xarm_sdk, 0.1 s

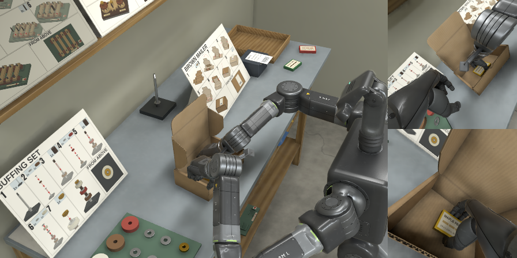R 538 52 20, 0 0 -100, 100 -8 0, 56, tips 14 11 124, 21 81 125, 4 82 125, -13 82 122, -28 77 109. L 458 221 158, 13 -6 -99, -90 41 -14, 18, tips 15 -24 125, 15 -70 126, 6 -44 74, -10 -40 66, -22 -39 60. Base. Camera -55 1043 1177, 43 -64 -64, -85 -52 -4
right.set_servo_cartesian([538.4, 52.0, 20.1, -180.0, 0.1, 85.6])
right.set_gripper_position(495)
right.move_thumb(14.0, 10.5, 124.4)
right.move_index(21.0, 81.3, 125.4)
right.move_middle(4.2, 81.7, 125.5)
right.move_ring(-12.9, 81.8, 121.6)
right.move_little(-27.6, 77.3, 109.4)
left.set_servo_cartesian([458.2, 220.9, 158.5, -171.8, -0.2, -114.3])
left.set_gripper_position(159)
left.move_thumb(15.3, -23.6, 124.6)
left.move_index(15.1, -69.6, 125.7)
left.move_middle(6.1, -43.5, 74.2)
left.move_ring(-9.9, -40.1, 66.2)
left.move_little(-21.6, -39.0, 59.8)
base.move(0.0, 0.0, 0.0)

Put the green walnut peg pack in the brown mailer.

right.set_servo_cartesian([538.2, 52.2, 20.3, -179.9, 0.1, 85.6])
right.set_gripper_position(577)
right.move_thumb(15.0, 6.5, 124.4)
right.move_index(21.0, 86.6, 125.4)
right.move_middle(4.3, 86.8, 125.5)
right.move_ring(-12.9, 87.7, 121.8)
right.move_little(-27.6, 87.0, 109.4)
left.set_servo_cartesian([458.2, 220.9, 158.4, -171.8, -0.1, -114.3])
left.move_thumb(15.4, -23.6, 124.7)
left.move_index(15.0, -69.8, 125.7)
left.move_middle(6.1, -43.4, 74.2)
left.move_ring(-9.9, -40.2, 66.0)
left.move_little(-21.2, -39.1, 59.7)
base.move(-0.1, -0.1, 0.0)
